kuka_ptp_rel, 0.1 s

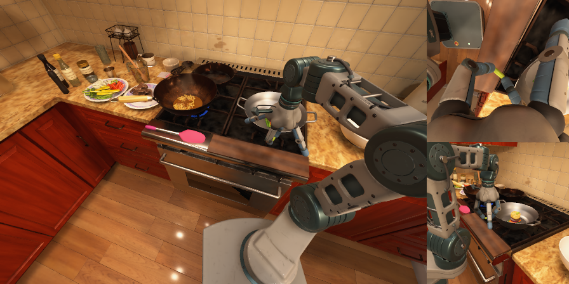R joints 51 -62 -13 116 0 77 55, 422 -77 1049, 0 0 -100, 73 -68 0, 26, tips 0 -21 157, 119 0 142, 0 24 157, -120 0 142. Torso joints 563. Base. Camera 16 161 1530, 63 -2 -78, -3 -100 0

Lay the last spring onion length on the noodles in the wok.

PTP_REL {A1 -0.21, A2 2.31, A3 3.88, A4 -4.70, A5 -0.75, A6 0.87, A7 -6.64}
GRIP(11.3)
